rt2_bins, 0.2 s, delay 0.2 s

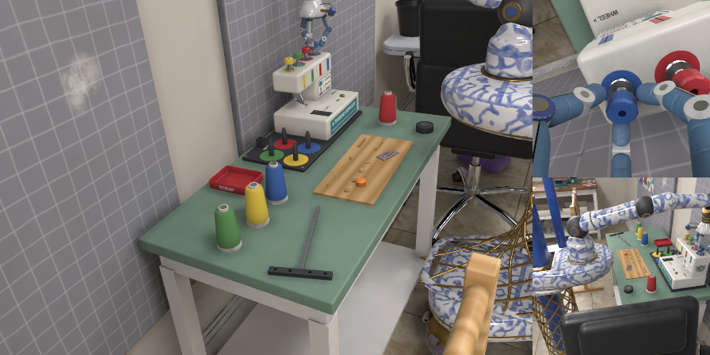R 699 -76 997, 0 1 -100, 75 66 1, 32, tips 0 -24 147, 21 12 147, -21 12 146. Base. Camera -97 1457 1470, 49 -71 -50, -85 -52 -10

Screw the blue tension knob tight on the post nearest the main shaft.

0 128 128 128 127 129 213 197 128 128 128 128 128 128 128 128 128 128 128 128
